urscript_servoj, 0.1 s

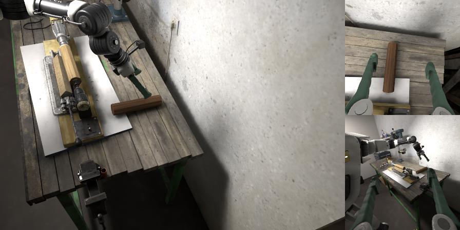R joints 72 44 -32 118 -51 34 -111, 451 -62 454, -17 98 -7, 98 17 0, 124. L joints 94 76 -66 78 -68 -27 -53, 595 763 218, 39 35 -85, 68 -74 0, 124. Torso joints 482. Camera 897 95 939, -14 61 -78, 92 36 12
servoj([1.2598, 0.7682, -0.5525, 2.0617, -0.8877, 0.5932, -1.9392]) # right
rq_move(0) # right
servoj([1.6443, 1.3230, -1.1454, 1.3644, -1.1825, -0.4641, -0.9294]) # left
rq_move(0) # left
set_torso([0.482])

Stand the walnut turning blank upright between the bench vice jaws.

servoj([1.5968, 1.3566, -1.1450, 1.4157, -1.2299, -0.4126, -0.8490]) # left
